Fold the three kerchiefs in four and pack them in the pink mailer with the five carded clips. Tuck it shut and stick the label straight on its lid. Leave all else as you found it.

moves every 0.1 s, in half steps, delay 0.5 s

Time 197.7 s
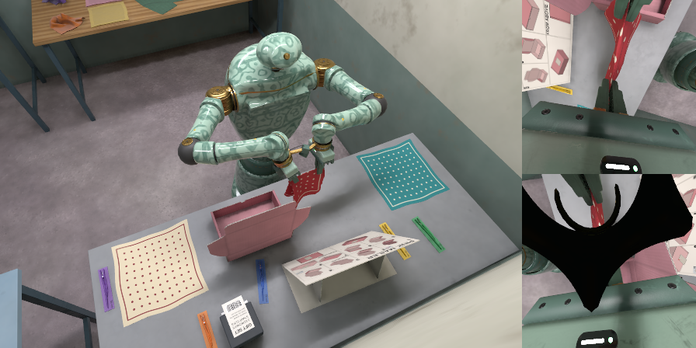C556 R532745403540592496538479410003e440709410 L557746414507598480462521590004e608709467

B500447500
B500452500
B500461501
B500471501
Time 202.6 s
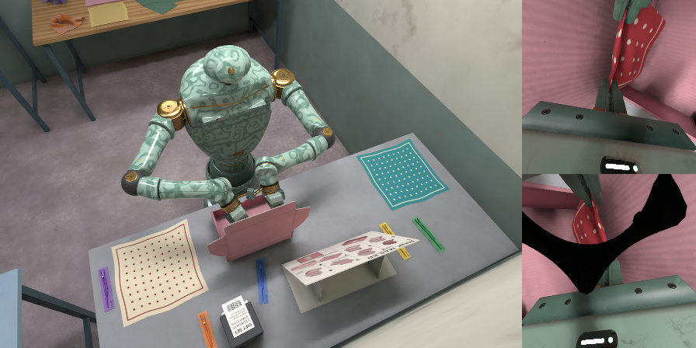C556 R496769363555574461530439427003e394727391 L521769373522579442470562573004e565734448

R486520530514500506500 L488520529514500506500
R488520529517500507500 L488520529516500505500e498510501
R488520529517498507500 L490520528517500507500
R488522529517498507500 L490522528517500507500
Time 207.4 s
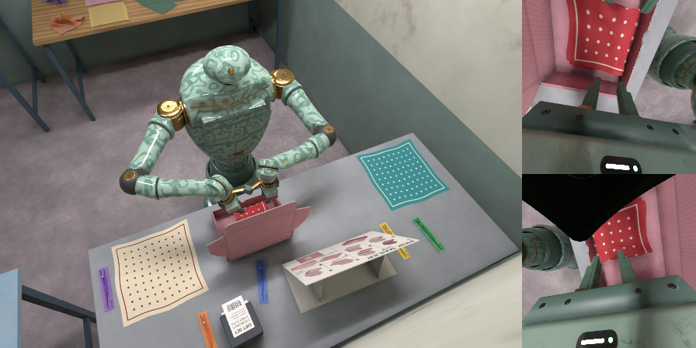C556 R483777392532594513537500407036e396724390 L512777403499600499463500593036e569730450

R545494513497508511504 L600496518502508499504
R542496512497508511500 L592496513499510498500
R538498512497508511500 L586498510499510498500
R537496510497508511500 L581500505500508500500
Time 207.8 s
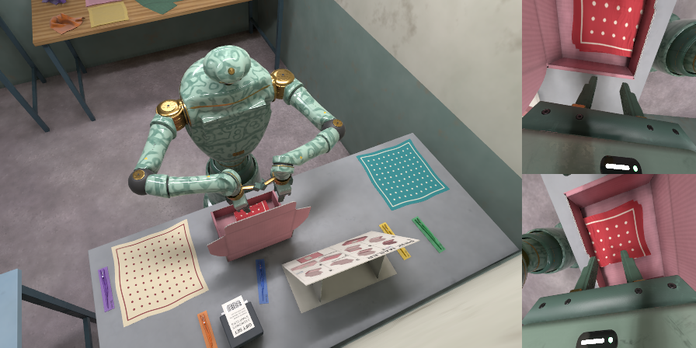C556 R490776394524597508530500404048e408721388 L528774406500600500471500596047e580729459

R538496508498508510504 L581500501502506499505
R539496505498508510500 L581500496499506498500
R539496505497508508500 L581500492499508498500
R537496506497508508500 L580500490500508500500
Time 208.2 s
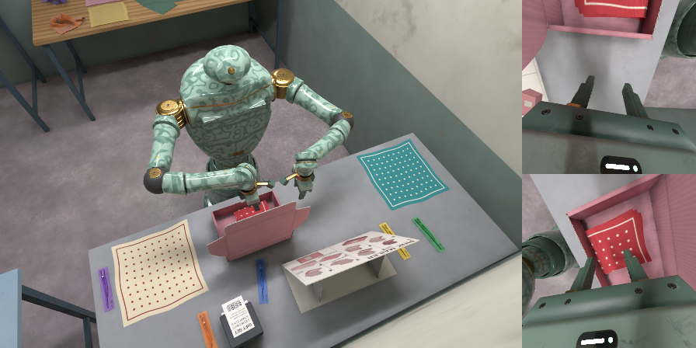C556 R499775396517598505524500403052e418719388 L546774410500600500476500597051e587731468

R538498503498506510504 L581498487500508500504
R538498503497506511500 L582498485499506498500
R538498503497506511500 L577500483499506498500
R521498502498506505500 L547500491
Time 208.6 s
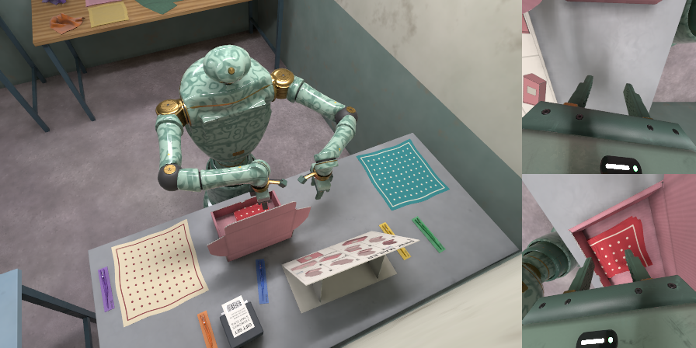C556 R508774398509600502518501402056e433716391 L565774410500600500482500598056e592732476

R507498501 L516500496
hold
hold
hold
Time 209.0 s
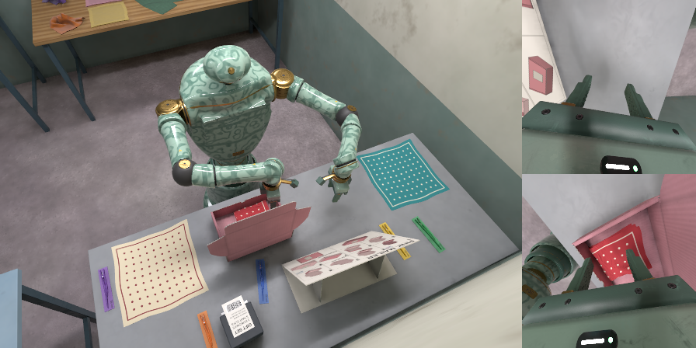C556 R516774398502600500513500401060e445713395 L583773407500600500487500599060e593733477

hold
B500502501
B502508503
B504518506
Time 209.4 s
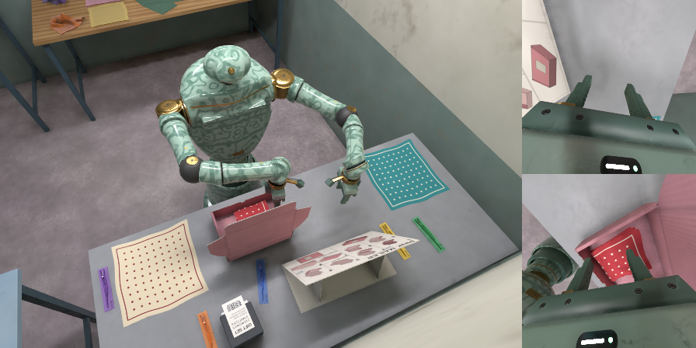C556 R517773398500600500511500401060e446713396 L587773406500600500489500599060e593733476

B506528508
B507537511
B509544514
B511551517
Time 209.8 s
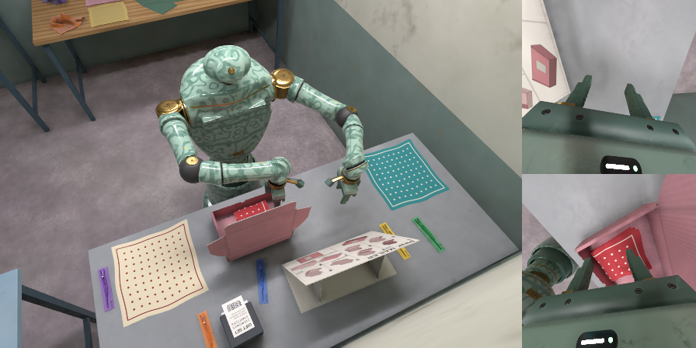C556 R518774398501600500511500401060e447713396 L587774406500600500488500599060e593733477

B512558519
B513563520
B513567521
B513569522
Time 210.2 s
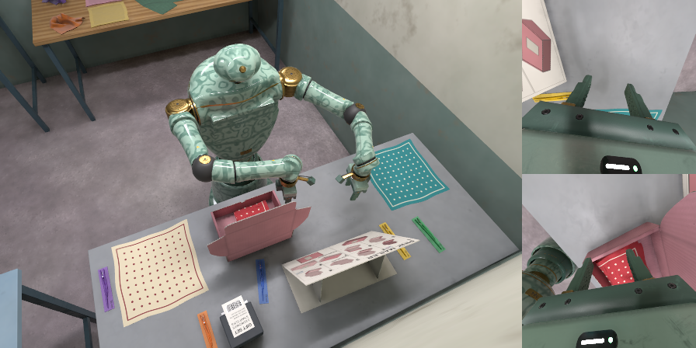C556 R531774402501600500513500401060e460713398 L600774411500600500486500599060e604733482

B514571523
R501500502 B514570523
B514568522
B513564520
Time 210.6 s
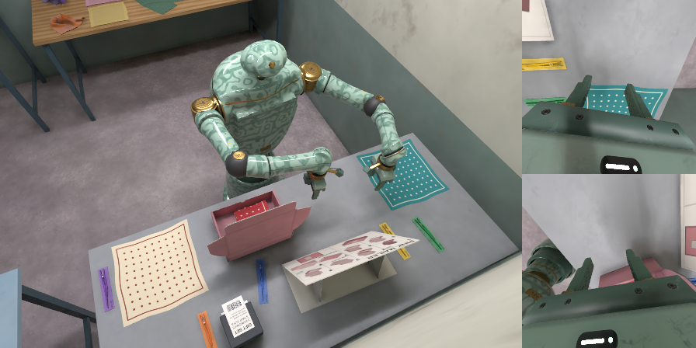C556 R560774411500600500518500402060e489713403 L628774424500600500481500598060e629733495

B512560519
B511555518
B510549516
B508541513
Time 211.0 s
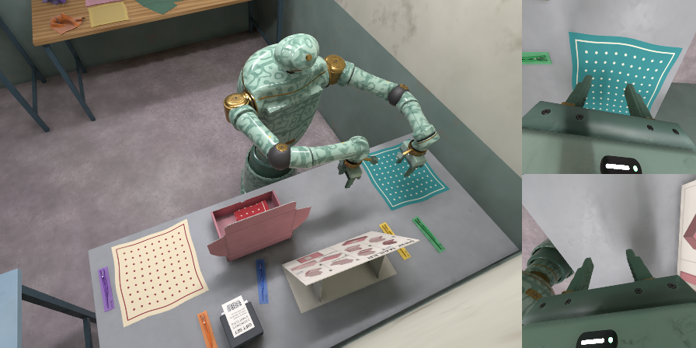C556 R600774426500600500526500403060e534713414 L667774444500600500474500597060e665733517

B506532510
B505523507
B503513504
hold
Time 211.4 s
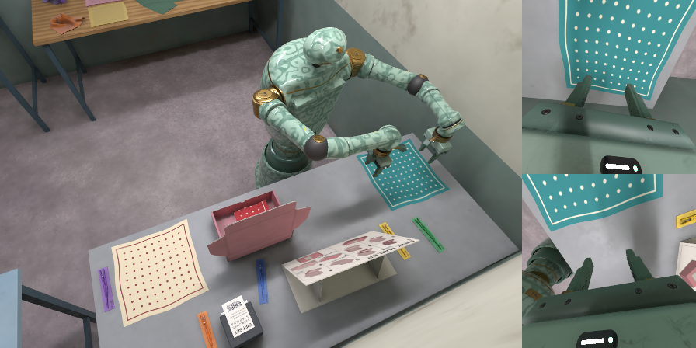C556 R629774440500600500531500405060e562713423 L694774461500600500469500595060e688733533

hold
hold
hold
hold
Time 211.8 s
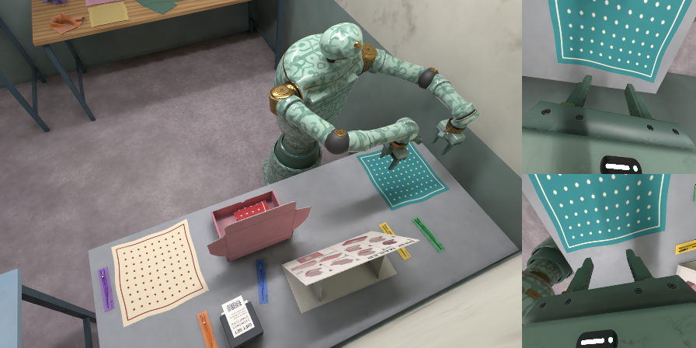C556 R642774447500600500533500406060e573713427 L707774470500600500466500594060e697733539

hold
hold
R495538496 L497538499
R494576492 L497578499
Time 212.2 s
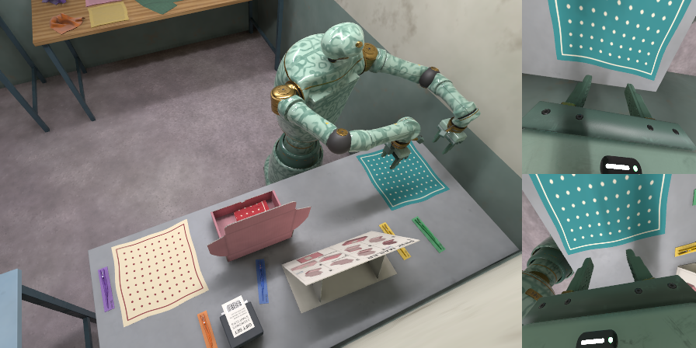C556 R643774447501600500533500406060e574713428 L708773470500600500466500594060e698733540

R493592490 L496592497
R494582492 L499582498
R495570494 L498568501
R496560497 L498562501
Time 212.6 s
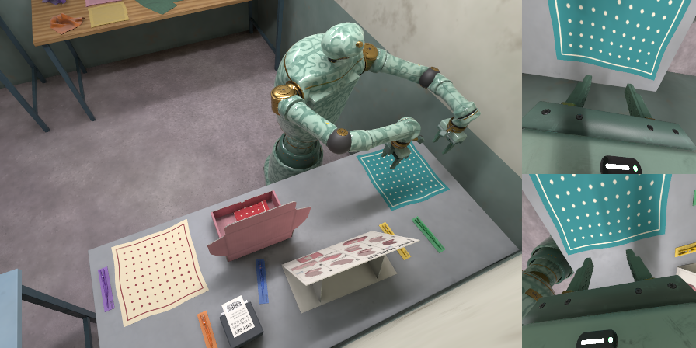C556 R643774447501600500533500406060e574715428 L708774470500600500466500594060e698734540

R499550498 L499552498498502501500
R500542500 L499542498
R500534500 L498532501
R500526500 L499526503
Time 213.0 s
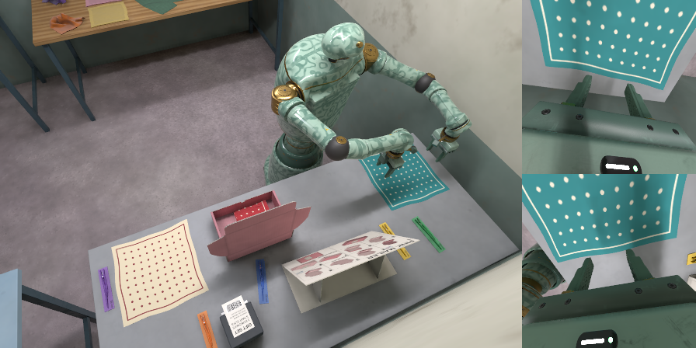C556 R641792445500600500533500406060e573725427 L708792470500600501466499594060e696744541

R500516500 L500516500
hold
hold
hold
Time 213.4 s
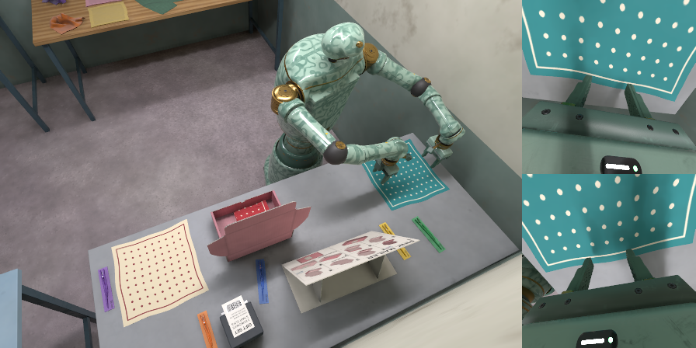C556 R641803445500600500534500406060e574731428 L708802470500600500467500594060e694749541

hold
R500506500 L499506503
R498512501 L499510503
R498514501 L499512503
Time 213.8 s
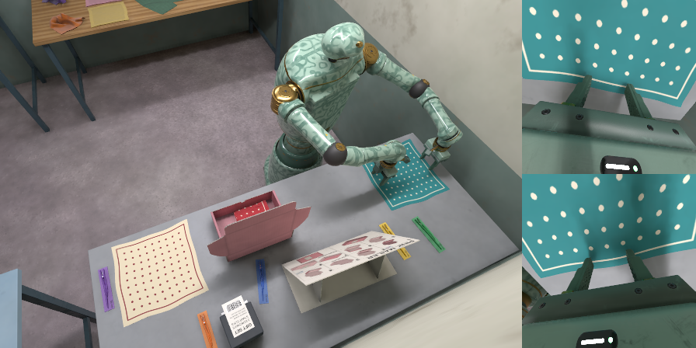C556 R641805445500600500533500406060e574732428 L707805470500600500467500594060e693750541

R500512500 L500510500
R500512500 L500512500
R500510500 L500510500
hold
hold
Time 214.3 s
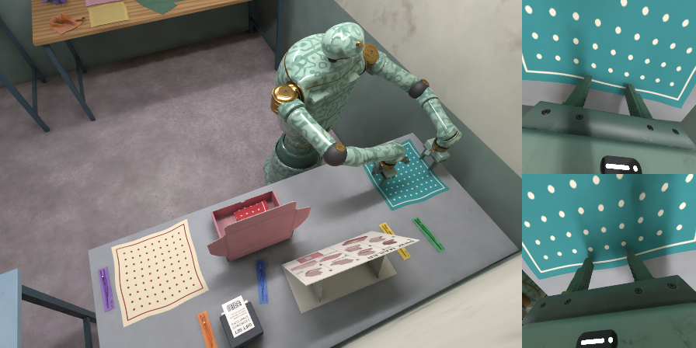C556 R641807445500600500533500406060e574733428 L707807470500600500467500594060e693751541

R500506500500500500490 L500506500500500500490
R500506500500500500490 L498506501500500500490
R500506500500500500496 L498506501500500500490
L500506500500500500495
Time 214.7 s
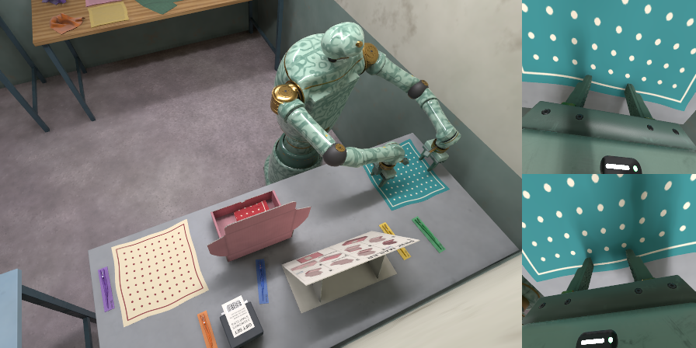C556 R641809445500600500533500406060e574734428 L707808470500600500467500594060e693752541

hold
R500506500500500500497 L500506500500500500497
hold
hold
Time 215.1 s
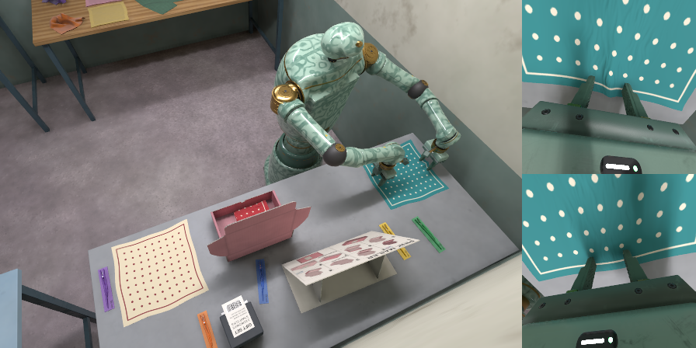C556 R641809445500600500533500406050e574734428 L707808470500600500467500594050e693752541

R500506500500500500490 L500506500500500500490
R500506500500500500490 L500506500500500500490
R500506500500500500497 L500506500500500500497
hold
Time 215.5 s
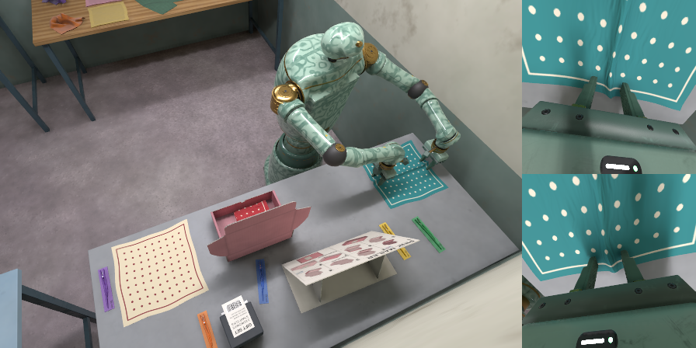C556 R641809445500600500533500406043e574734428 L707808470500600500467500594042e693752541

hold
hold
hold
hold
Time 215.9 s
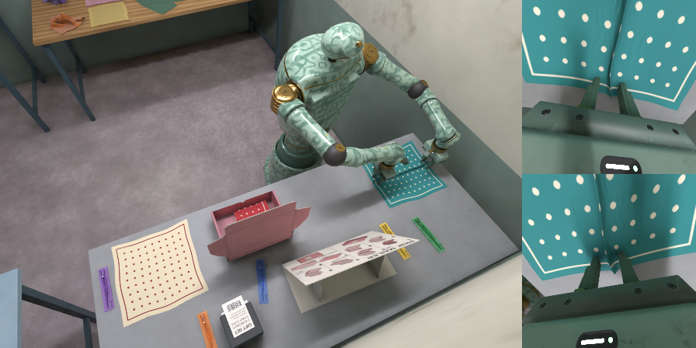C556 R641809445500600500533500406030e574734428 L707808470500600500467500594032e693752541

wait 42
R500506500500500500490 L500506500500500500490
R500506500500500500490 L500506500500500500490
R500506500500500500490 L500506500500500500495
R499506498500500500494
L500506500501500502497
hold
hold
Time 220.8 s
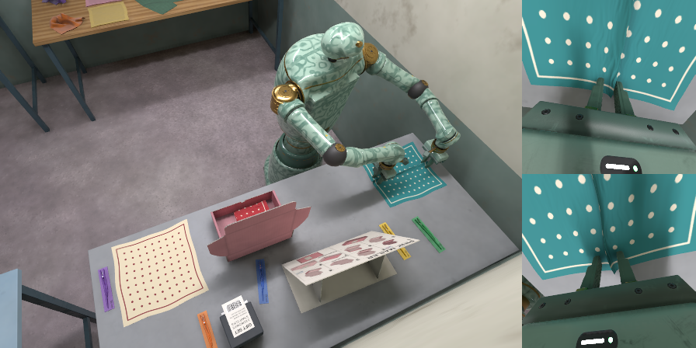C556 R641809445500600500534500406020e574734428 L707808470501600500466500594020e693752541

hold
R499506498500500500493 L500506500500500500494
R499506498500500500493 L500506500500500500494
R500506500500500500495 L500506500500500500495
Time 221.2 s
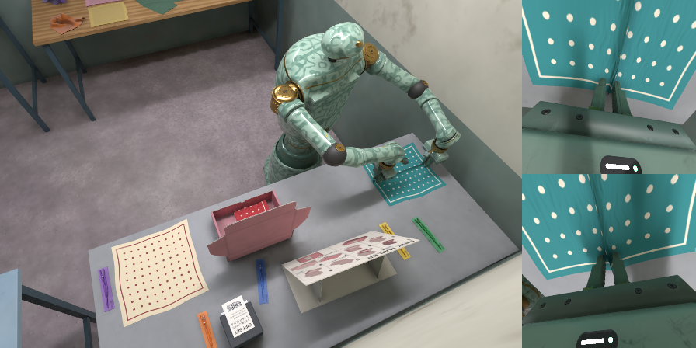C556 R641809445500600500534500406015e574734428 L707808470500600500466500594012e693752541

hold
hold
hold
hold
hold
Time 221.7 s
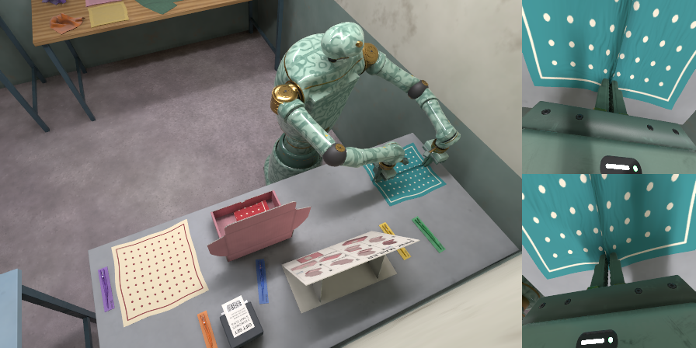C556 R641809445500600500534500406006e574734428 L707808470500600500466500594003e693752541

hold
hold
hold
hold
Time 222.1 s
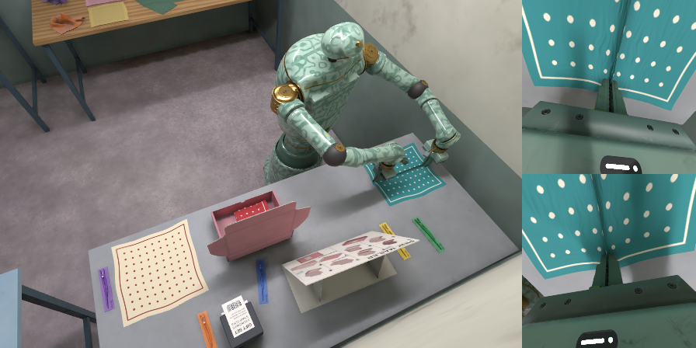C556 R641809445500600500534500406002e574734428 L707808470500600500466500594003e693752541

R500496500 L501496502
R500484500 L501484502
R500474500 L500472500
R498468501 L498468501
R497466499 L498468501
R499466498 L500466500
R500464500 L500462500
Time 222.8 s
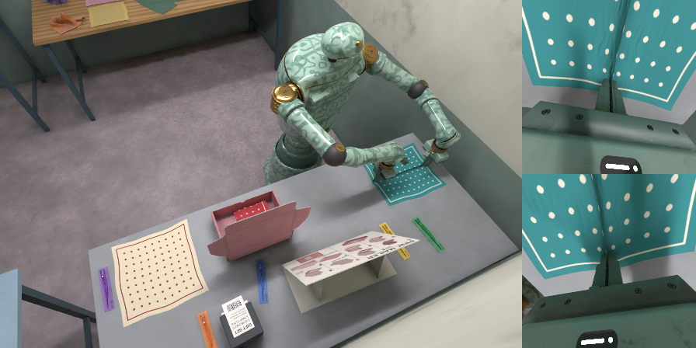C556 R641808445500600500534500406002e574734428 L707808470500600500466500594002e693752541

R500458500500498500500 L498460501500498500500
R499454498500496500500 L496454502500496500500
R498450496500494500500 L496452502
R495450496 L496448502500496500500
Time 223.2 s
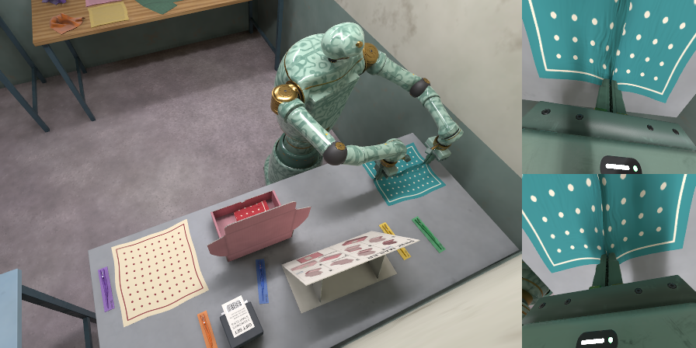C556 R641802445500600500534500406002e574730427 L707802470500600500466500594002e694749541

R497448495498496501500 L496448500500494500500
R498448492498496501500 L494450501
R498452492501494502500 L494452501503496501500
R495458491501494502500 L493458504503494501500
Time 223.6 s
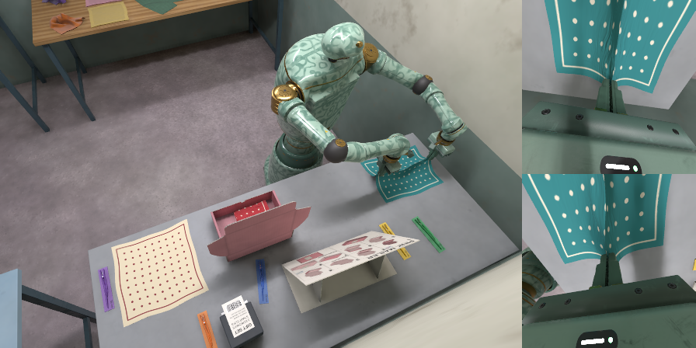C556 R641794444501600500535500406002e573725426 L707794470500600500465500594002e696744542

R497464490500494500500 L492462502500494500500
R500468487497490499500 L490468503497490499500
R502472481496484497500 L487472505496484497500
R500474473496482497500 L482474505496482497500
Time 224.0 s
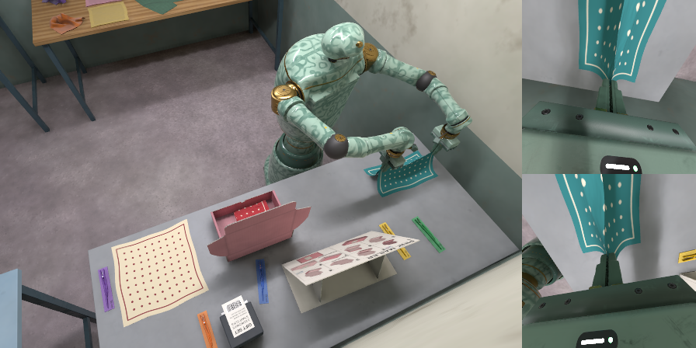C556 R640783443500600500538499408002e572718426 L706783470500600499462501592002e697739542

R501474468496482497500 L479474507497482499500
R503476462496482497500 L477474507497482499500
R505478461495480498500 L475478508496482497500
R507482461495482498500 L475482504496482497500
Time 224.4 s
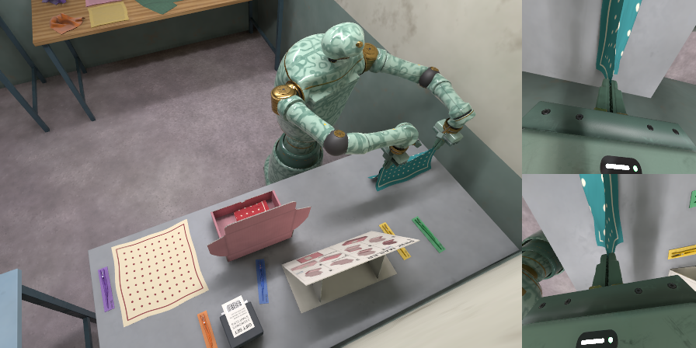C556 R640775441500600500543499410002e571712425 L705775471500600499457501590002e698733542

R508486460496482497500 L477486503497480499500
R509490461496482497500 L480490501497480499500
R510494463496482497500 L482494500496482497500
R517498464495482496500 L486498498496482497500
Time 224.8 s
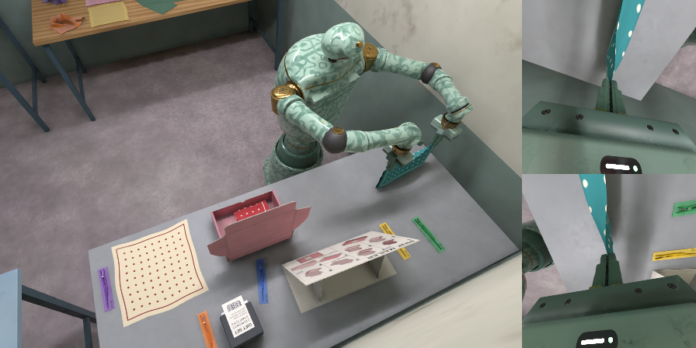C556 R641769433503600497556496417002e568708425 L700769472503600497444504583002e700729545

R524500463495480496500 L487498497498482496500
R527500461498480496500 L488500495499482498500
R532500461498482496500 L488500495499482498500
R534500462498482496500 L489500497498482496500
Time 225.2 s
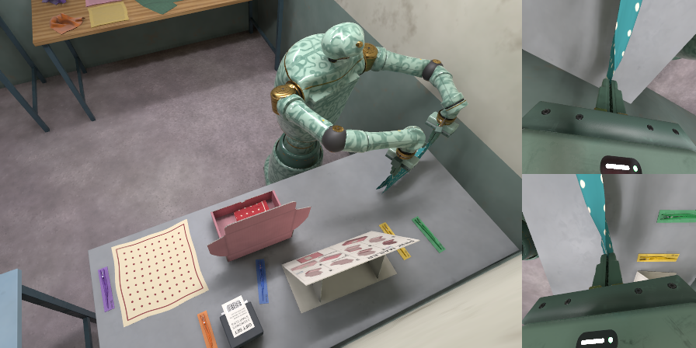C556 R642766426505600495565493424002e568707425 L696766473505600495435507575002e700727546

R537500463496482497500 L490500498498482496500
R534500466495482496500 L490500498496482497500
R533502472495482496500 L491500496496482497500
R528500476498482496500 L489502497498480496500
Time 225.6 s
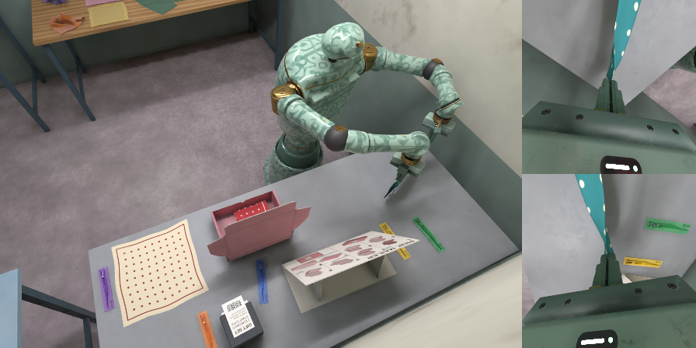C556 R647766417508600494576490436002e572708427 L693766472508600494424510565002e700725545

R520502483498482496500 L490502498498482496500
R509506491496486497500 L490504498499486498500
R501510497496490497500 L489508501499490498500
R492516502 L487518505
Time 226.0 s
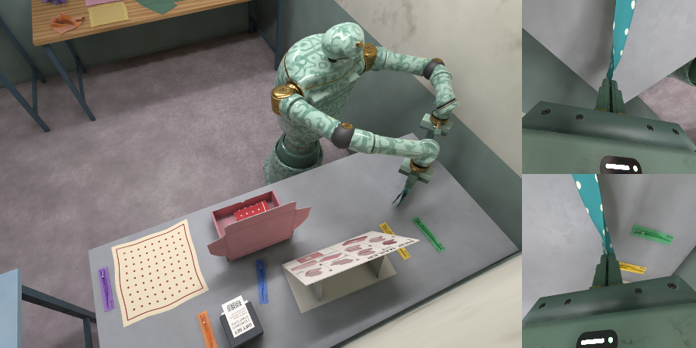C556 R654766409511599493583487446002e580711433 L691766471511599493417513554002e700724544

R486522507 L486524507
R482524509 L484524508
R479522511502500499500 L480522510
R476518510 L477520512499500498500
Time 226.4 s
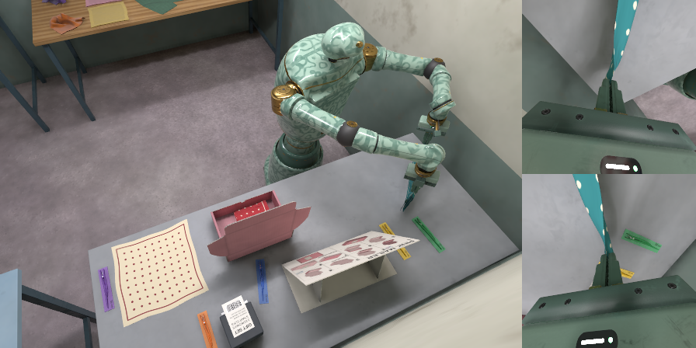C556 R658767406514599493589485456002e583713435 L689767471514599494411515544002e699723543

R474516511499500498500 L473518514
R472518512 L473518514
R472518512e467510476 L473518514
R474520511501500497500 L475520513499500498500e499518503
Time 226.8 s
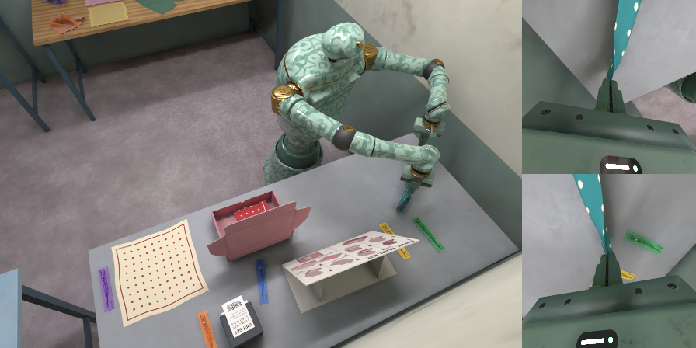C556 R656771407514599493589484458002e579714432 L686771472514599493411516543002e699725544

R475522513 L475522513
R475524513499500498500 L474522511499500498500
R475524513499498498500 L474524511499500498500
R474524511 L475526513499500498500
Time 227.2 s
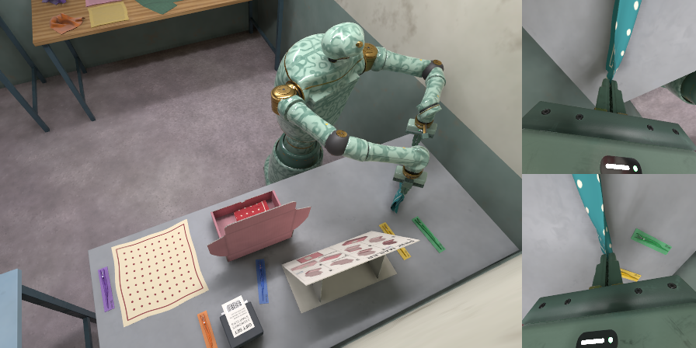C556 R650775410516598492589483458002e572714426 L681775474515599493411517543002e700727545

R474526511499500498500 L475526513499500498500
R475526513499500498500 L477526512498500496500
R476526510498500496500 L475526513
R476526510 L475526513499500498500
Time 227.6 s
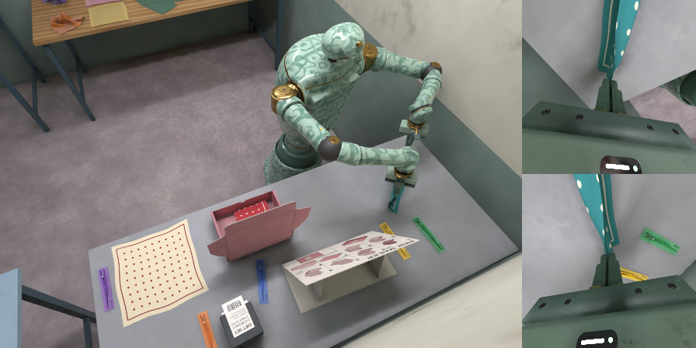C556 R645781413517598492589481458002e564717421 L675780477517598492412519543002e699731545

R476526510499500498500 L476526510499500498500
R477526512499500498500 L476526510498500496500
R477526512 L477524512
R476524510498500496500 L477524512499500498500
